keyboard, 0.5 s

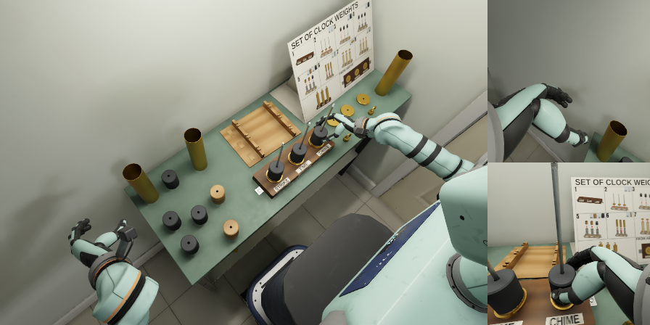R 271 780 512, -69 71 -18, -25 0 97, 39, tips 13 12 105, 20 63 106, 5 63 106. L -267 565 146, -5 65 76, 100 0 7, 59, tips 13 -4 105, 20 -75 105, 5 -75 106. Base. Camera 866, 2 89 46, 100 -2 0

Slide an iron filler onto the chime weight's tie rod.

R> z10 thumb -1 -17 1 index 1 12 0 middle 0 12 1 L> d36 f103 w23 k3 e9 l1 x1
